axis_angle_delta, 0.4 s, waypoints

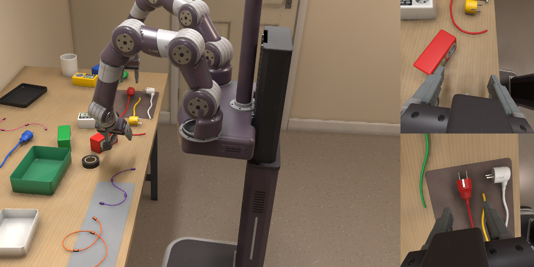R 462 -439 907, 4 -26 -97, -99 -14 0, 57. L 379 23 901, -1 -64 -76, -100 3 -1, 81. Base. Camera -70 1387 1766, 9 -85 -51, -99 -14 4

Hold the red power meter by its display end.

right position: 0.3 -0.7 -3.3; rotation: 0.06 0.11 -0.99 0.5; gripper: 4.8
left position: 3.1 -0.1 0.0; rotation: 0.54 -0.15 -0.83 8.1
base: 0.0 0.0 0.0
